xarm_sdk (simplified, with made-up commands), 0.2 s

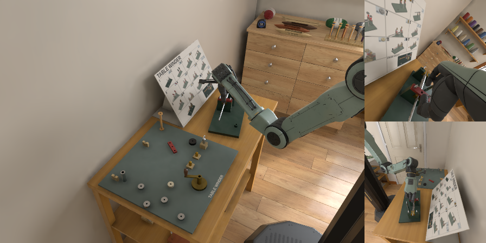R 532 -402 104, -11 -7 -99, 2 -100 7, 14, tips 22 33 129, 23 80 130, 8 52 81, -13 49 72. Base. Camera 332 761 976, 26 -70 -66, -94 -34 -2
arm.set_servo_cartesian([532.0, -401.9, 103.7, 176.0, 6.6, 1.0])
arm.set_gripper_position(105)
arm.move_thumb(22.0, 32.9, 128.6)
arm.move_index(23.1, 80.0, 130.2)
arm.move_middle(8.0, 52.4, 81.3)
arm.move_ring(-13.4, 49.2, 71.7)
base.move(0.0, 0.0, 0.0)

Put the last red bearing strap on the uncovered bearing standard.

arm.set_servo_cartesian([531.9, -401.9, 119.6, 176.1, 6.7, 0.9])
arm.set_gripper_position(110)
arm.move_thumb(22.1, 32.3, 128.7)
arm.move_index(22.9, 80.6, 130.1)
arm.move_middle(8.0, 52.4, 87.8)
arm.move_ring(-13.4, 48.3, 78.1)
